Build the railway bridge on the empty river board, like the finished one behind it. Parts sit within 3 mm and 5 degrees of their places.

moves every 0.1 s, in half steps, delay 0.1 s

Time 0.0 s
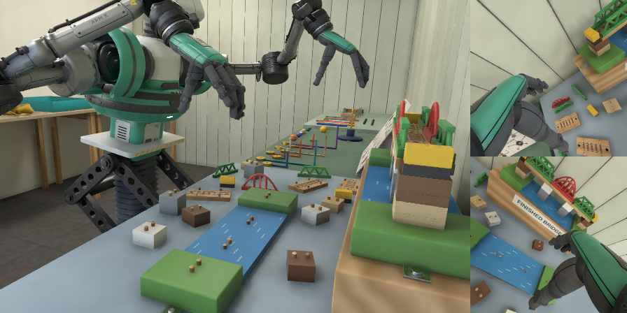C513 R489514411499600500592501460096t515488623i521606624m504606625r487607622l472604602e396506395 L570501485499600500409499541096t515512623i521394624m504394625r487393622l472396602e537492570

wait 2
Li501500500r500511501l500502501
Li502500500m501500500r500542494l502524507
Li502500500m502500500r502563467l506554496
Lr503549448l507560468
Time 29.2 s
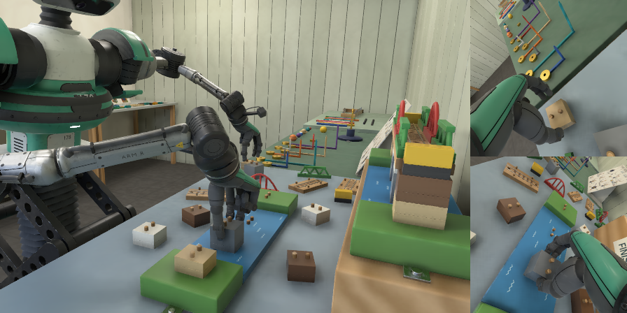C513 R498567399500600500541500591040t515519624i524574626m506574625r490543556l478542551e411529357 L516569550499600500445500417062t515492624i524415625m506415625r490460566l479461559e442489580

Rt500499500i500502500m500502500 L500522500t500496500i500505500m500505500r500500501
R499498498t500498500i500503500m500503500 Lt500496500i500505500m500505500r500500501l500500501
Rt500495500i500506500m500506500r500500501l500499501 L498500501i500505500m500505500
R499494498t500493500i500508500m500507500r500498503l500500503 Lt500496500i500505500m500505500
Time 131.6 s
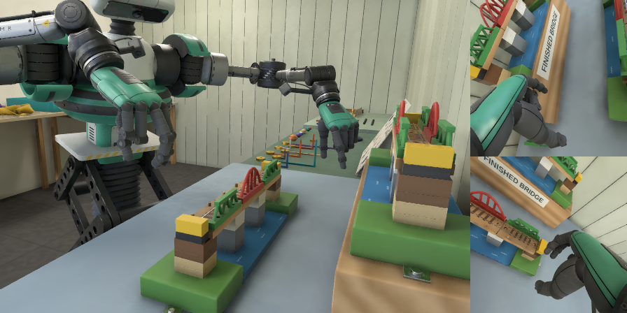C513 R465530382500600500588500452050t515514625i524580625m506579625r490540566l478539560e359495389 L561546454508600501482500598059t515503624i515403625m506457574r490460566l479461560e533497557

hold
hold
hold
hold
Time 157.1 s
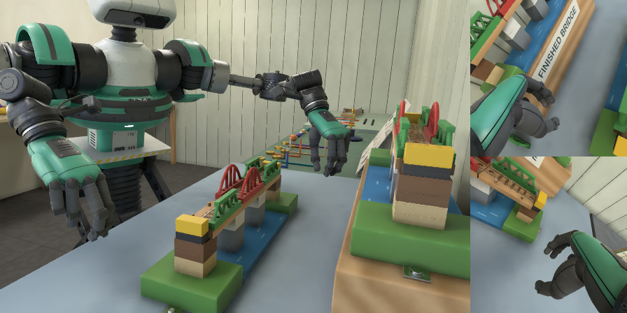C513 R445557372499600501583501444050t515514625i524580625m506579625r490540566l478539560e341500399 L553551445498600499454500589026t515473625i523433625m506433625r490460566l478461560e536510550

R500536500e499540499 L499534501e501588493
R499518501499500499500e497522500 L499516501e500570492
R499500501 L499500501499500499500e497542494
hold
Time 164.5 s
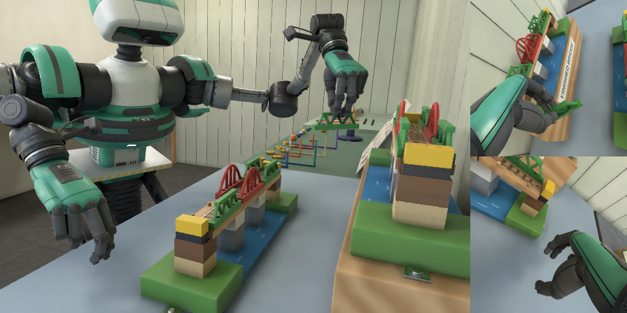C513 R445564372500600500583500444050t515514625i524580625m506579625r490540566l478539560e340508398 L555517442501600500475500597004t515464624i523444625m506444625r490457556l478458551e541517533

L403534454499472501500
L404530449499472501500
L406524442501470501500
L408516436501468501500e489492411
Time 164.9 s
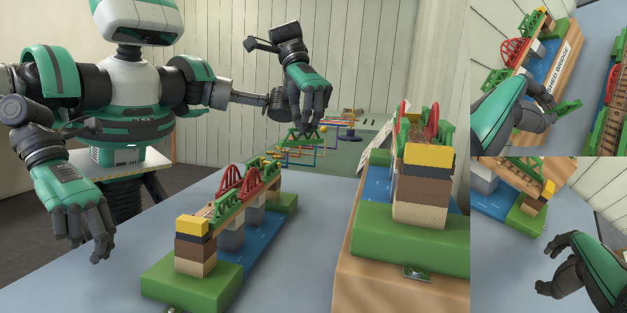C513 R445564372500600500583500444050t515514625i524580625m506579625r490540566l478539560e340508398 L535525432500600499455501589004t515464624i523444625m506444625r490457556l478458551e540520526

L411508431500466500500
L415502426499466499500
L417498422500466500500e461466390
L418498421500464500500e456438399
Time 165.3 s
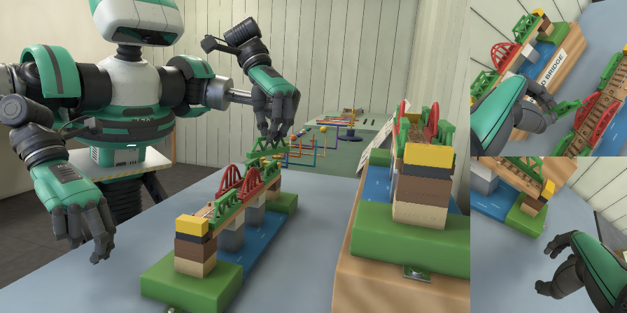C513 R445564372500600500583500444050t515514625i524580625m506579625r490540566l478539560e340508398 L518526419500600500437500578004t515463624i523444625m506444625r490457556l478458551e536518505

L419496422499464499500e448422408
L421498424499464499500e436418413
L421504424497464500500e422422416
L425514428497466500500e412434424
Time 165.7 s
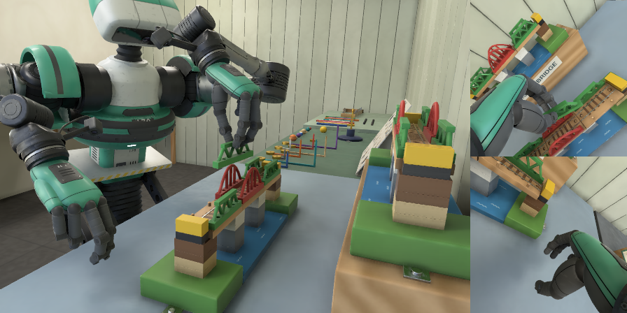C513 R445564372500600500583500444050t515514625i524580625m506579625r490540566l478539560e340508398 L499526400500600501417500556004t515463624i523444625m506444625r490457556l478458551e525503484

L442536442497474500500e426454445
L463558461497482500500e448482464
L483558480e477508481
L493544493499498501500e494516492
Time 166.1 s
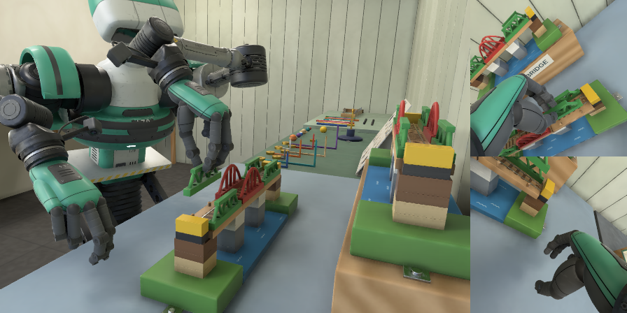C513 R445564372500600500583500444050t515514625i524580625m506579625r490540566l478539560e340509398 L488536388501600500408500540004t515463624i523444625m506444625r490457556l478458551e509493472

L497526500e500510497
L499508501500500500500
hold
hold
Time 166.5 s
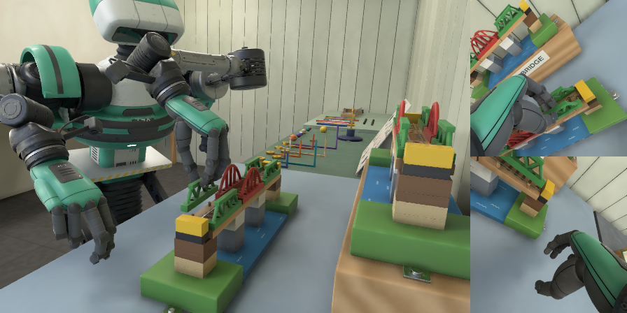C513 R445564372500600500583500444050t515514625i524580625m506579625r490540566l478539560e340508398 L487540388500600500408500540004t515463624i523444625m506444625r490457556l478458551e508495471

L500506500499500499500
L500512500496500499500
L500514500496500499500
L500510500
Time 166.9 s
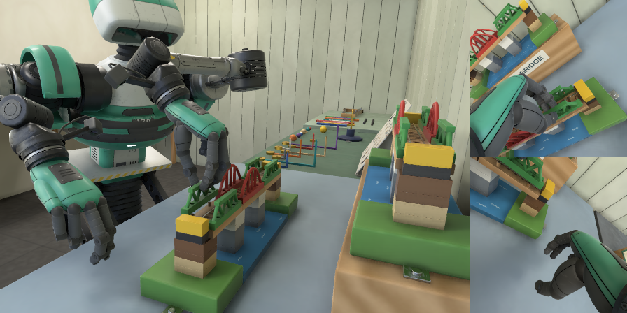C513 R445564372500600500583500444050t515514625i524580625m506579625r490540566l478539560e340508398 L487542388501600498408502540004t515463624i523444625m506444625r490457556l478458551e509496471

L499510501
L499510501
L500508500t500489496m500505498
L500508500
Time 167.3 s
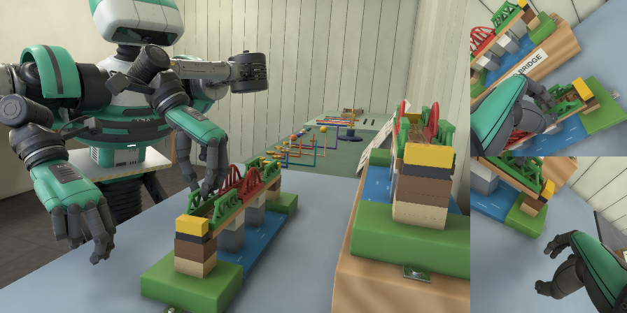C513 R445564372500600500583500444050t515514625i524580625m506579625r490540566l478539560e340508398 L487544388501600498408502540004t515464624i523444625m506444625r490457556l478458551e509497471

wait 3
Lt500494499i500504499m500503499
L500498500t500499500i500501500m500501500
Lt500501500i500499500m500499500
Lt500501500i499498500m500498500
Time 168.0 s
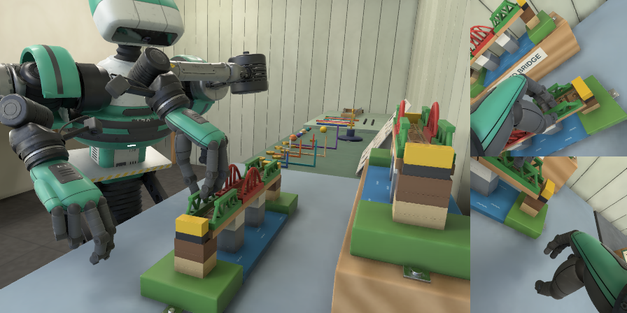C513 R445564372500600500583500444050t515514625i524580625m506579625r490540566l478539560e340508398 L487545388501600498408502540006t515465624i524444626m506443625r490457556l478458551e509498471

Lt500502500i500497500m500497500
L499498501t500502500i500497500m500497500
Lt500508500i500491500m500491500r500502504l501502502
L499494501t500506500i500492500r500501504l500501503
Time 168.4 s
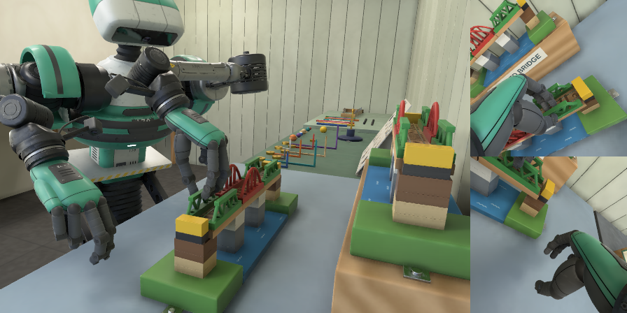C513 R445564372500600500583500444050t515514625i524580625m506579625r490540566l478539560e340508398 L487545388501600498408502540012t514467624i523440626m506440625r490457556l478458551e509498471

L497476503r500502507l501502505
L494454509i501499500m500499500l500501504
L478446529t501506500i500495500m500495500r500500503e500460508
L461452552t501511500i500489500m500489500r500500502l500500502e503444517
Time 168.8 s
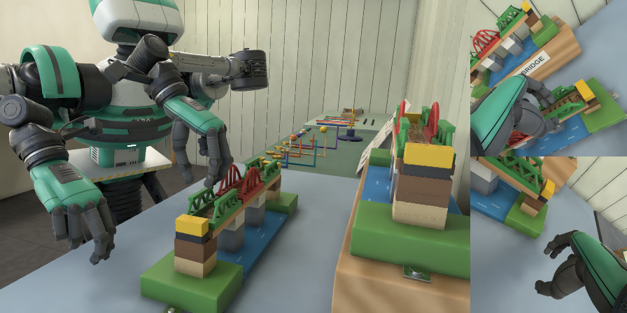C513 R445564372500600500583500444050t515514625i524580625m506579625r490540566l478539560e340508398 L486539389501600498408502540025t514473624i524433626m506433625r490460563l478460557e509496471

L447460569501500501500t500512500i500488500m500489500r500500502e502430524
L443466579t500508500l501500502e496422530
L441470582504500501500m500497500r500500502e488422530
L443472579e484426531
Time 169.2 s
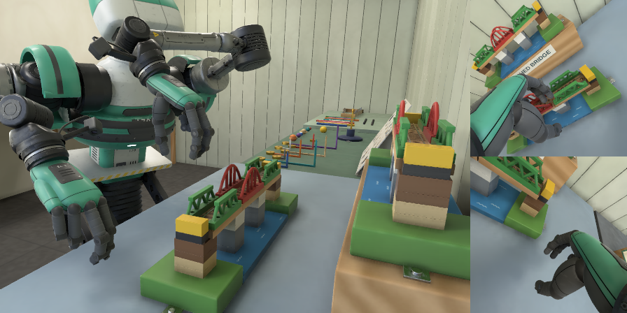C513 R445564372500600500583500444050t515514625i524580625m506579625r490540566l478539560e340508398 L477531402501600498408502540048t515484624i524421626m506422625r490459565l478460558e509482476

L453482563e482444524
L467484543503500503500e488466516
L483492523
hold
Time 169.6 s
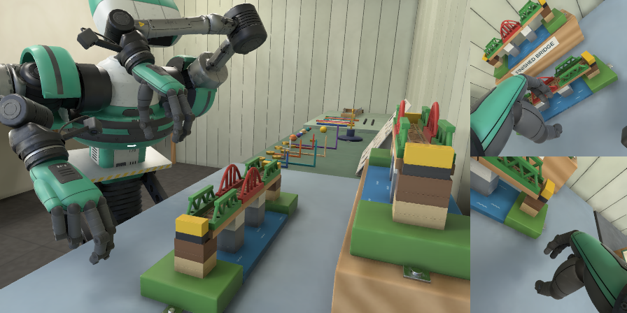C513 R445564372500600500583500444050t515514625i524580625m506579625r490540566l478539560e340508398 L466526416500600499408501540050t515486624i524421626m506421625r490459566l479460559e506470481

hold
hold
hold
hold
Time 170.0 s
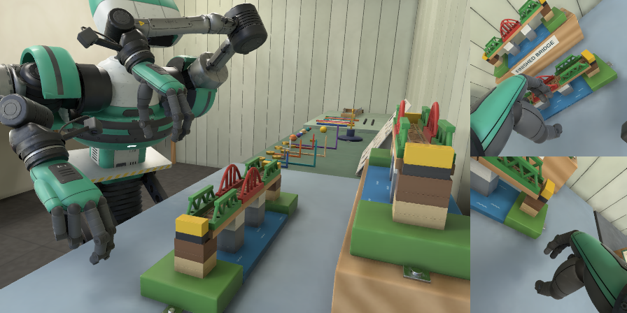C513 R445564372500600500583500444050t515514625i524580625m506579625r490540566l478539560e340508398 L466526416500600500408500540050t515486624i524421626m506421625r490459566l479460559e506470482

hold
hold
hold
hold
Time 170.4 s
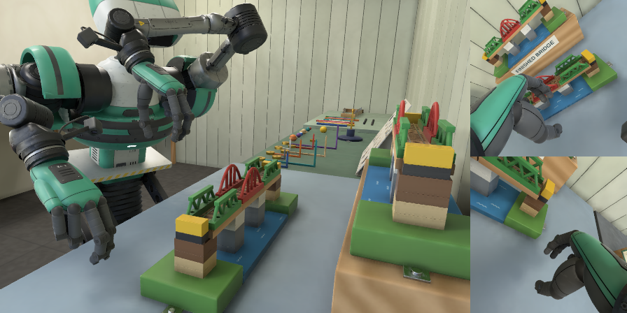C513 R445564372500600500583500444050t515514625i524580625m506579625r490540566l478539560e340508398 L466526416500600500408500540050t515486624i524421626m506421625r490459566l479460559e506470482

hold
hold
hold
hold
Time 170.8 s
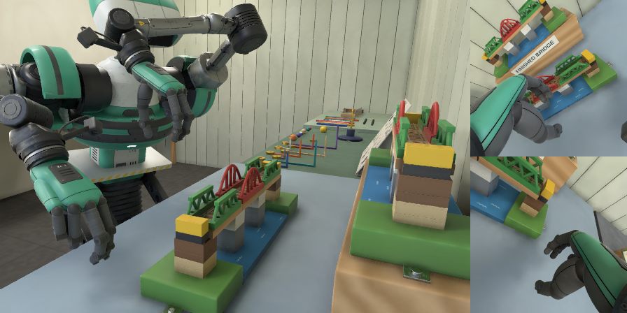C513 R445564372500600500583500444050t515514625i524580625m506579625r490540566l478539560e340508398 L466526416500600500408500540050t515486624i524421626m506421625r490459566l479460559e506470481

done
